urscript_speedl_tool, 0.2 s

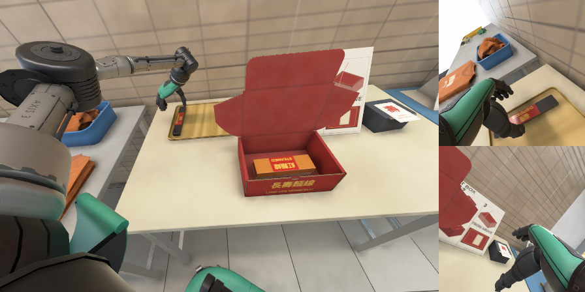R 474 249 244, 13 78 62, 17 -63 76, 96, tips 15 -12 123, 21 106 124, 4 106 125, -13 107 122, -28 104 102. L -225 358 618, 0 98 21, 100 1 -1, 70, tips 15 -4 124, 20 -89 126, 4 -89 126, -12 -90 122, -28 -92 108. Base. Head 28 38. Camera 461, -6 72 69, 100 8 0

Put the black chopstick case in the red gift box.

speedl(in_tool([0.000, 0.000, 0.000, 0.00, 0.00, 0.00]), a=5) # right
rq_move(0) # right
set_thumb([0.000, 0.000, 0.000]) # right
set_index([0.000, 0.000, 0.000]) # right
set_middle([0.000, 0.000, 0.000]) # right
set_ring([0.000, 0.000, 0.000]) # right
set_little([0.000, 0.000, 0.000]) # right
speedl(in_tool([-0.007, 0.002, 0.048, 0.00, -0.01, -0.05]), a=5) # left
rq_move(102) # left
set_thumb([0.000, -0.041, 0.000]) # left
set_index([0.005, 0.033, 0.000]) # left
set_middle([0.000, 0.044, 0.000]) # left
set_ring([0.000, 0.043, 0.000]) # left
set_little([0.000, 0.041, 0.004]) # left
set_base([0.000, 0.000, 0.00])
set_head([0.00, 0.00])
